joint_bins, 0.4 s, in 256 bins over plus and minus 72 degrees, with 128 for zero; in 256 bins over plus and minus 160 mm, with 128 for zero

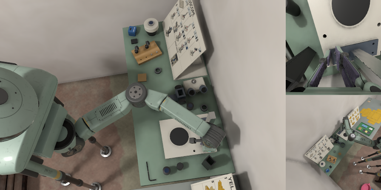R joints -48 98 91 75 86 94 146, 821 137 49, -3 9 -100, -14 99 9, 15. Torso joints 599. Base. Camera 708 -187 1295, -18 39 -90, 97 21 -10

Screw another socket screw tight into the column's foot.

128 128 127 128 128 129 144 33 128 128 128 128
